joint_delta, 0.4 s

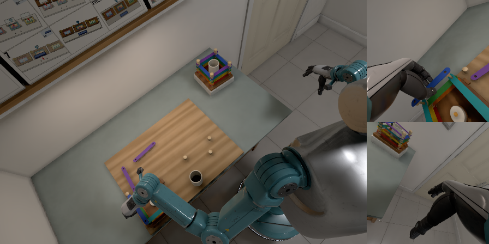R joints 13 17 -8 136 11 -104 18, 414 -228 169, 0 0 -100, 100 0 0, 96, tips 15 -12 123, 21 106 124, 4 106 125. L joints -19 38 56 99 7 -95 63, 158 727 131, -3 3 -100, 30 -95 -4, 15, tips 15 -32 124, 21 -62 125, 4 -61 126. Torso joints 339. Base. Camera -4 452 1070, 45 -4 -89, -31 -94 -12

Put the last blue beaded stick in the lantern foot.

R499500500499500502500500 L498490478478493534519485t500496499i500501500m500502499 T501
